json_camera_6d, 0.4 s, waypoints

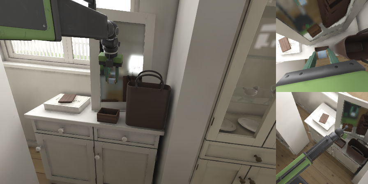R -144 -70 714, -10 75 65, 99 10 3, 43. Camera 471, 8 -93 -36
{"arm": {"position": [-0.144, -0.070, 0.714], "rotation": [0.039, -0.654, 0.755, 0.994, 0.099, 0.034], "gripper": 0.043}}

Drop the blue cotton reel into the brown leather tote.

{"arm": {"position": [-0.048, -0.103, 0.711], "rotation": [-0.041, -0.861, 0.507, 0.988, 0.042, 0.152], "gripper": 0.033}}
